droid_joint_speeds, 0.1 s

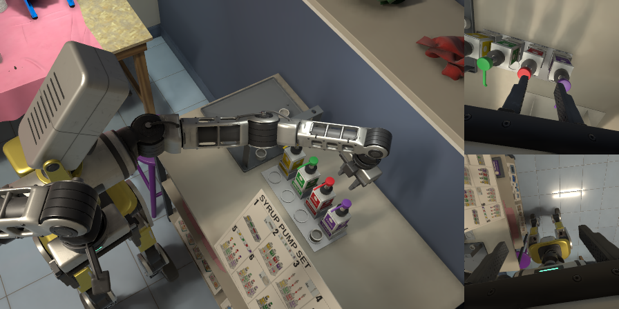R joints 161 4 -123 64 -19 107 -131, 341 -25 586, 0 0 -100, 0 -100 0, 110. L joints 81 61 -47 35 55 -110 49, 415 638 260, -10 -1 -100, 99 -14 -10, 42. Torso joints 481. Base. Camera 642 -20 1302, -40 36 -84, 62 78 4

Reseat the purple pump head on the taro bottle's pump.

[0.00, -0.01, 0.00, -0.01, 0.00, 0.00, 0.00, 0.00, -0.20, -0.03, 0.16, 0.38, 0.11, 0.19, 0.32, 0.62, 0.000, 0.000, 0.000, 0.00]
